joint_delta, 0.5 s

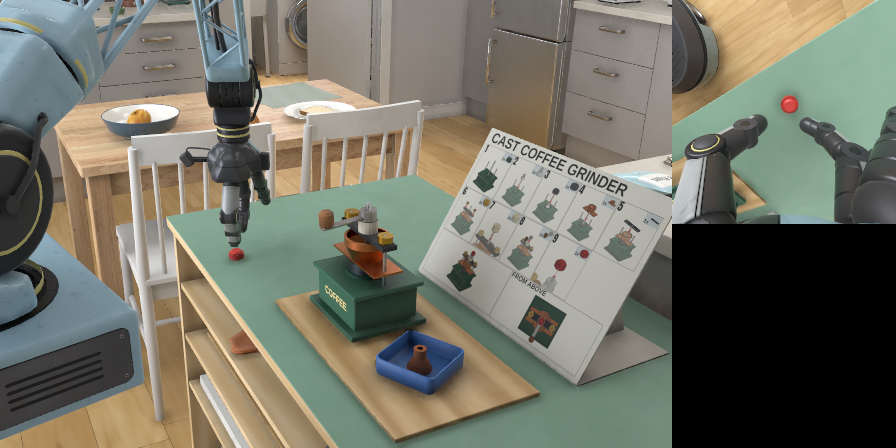R joints -29 55 16 88 -21 41 9, 640 472 856, 0 -1 -100, 70 71 -1, 42, tips 0 -34 176, 30 125 157, 0 31 178, -30 125 157. Torso joints 565. Camera -69 -703 1445, 58 71 -39, 78 -63 0

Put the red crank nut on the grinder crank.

R491520500486491490490501t500500500i500500500m500500500r500500500
